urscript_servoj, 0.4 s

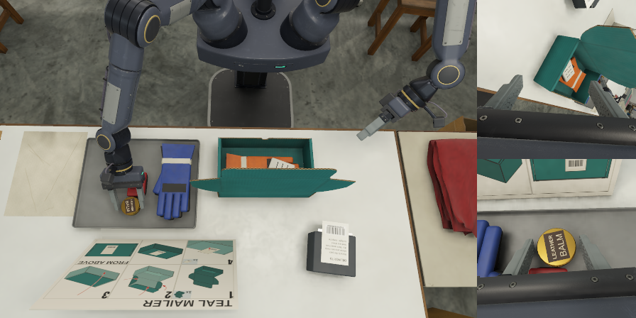R joints 12 55 -28 79 94 24 66, 662 -414 826, 71 5 -71, 7 -100 0, 65. L joints 25 18 1 106 37 47 -17, 484 265 988, 41 -58 -71, 41 -58 71, 96. Torso joints 507. Base. Camera 809 -113 1741, -31 3 -95, 0 100 3
servoj([0.2039, 0.9546, -0.4809, 1.3795, 1.6457, 0.4265, 1.1499]) # right
rq_move(105) # right
servoj([0.4355, 0.3124, 0.0107, 1.8431, 0.6434, 0.8180, -0.2981]) # left
rq_move(32) # left
set_torso([0.507])
set_base([0.000, 0.000, 0.0000])

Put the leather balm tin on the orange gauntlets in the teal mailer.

servoj([0.2050, 0.9568, -0.4811, 1.3770, 1.6432, 0.4264, 1.1530]) # right
rq_move(147) # right
set_base([0.000, 0.000, 0.0001])
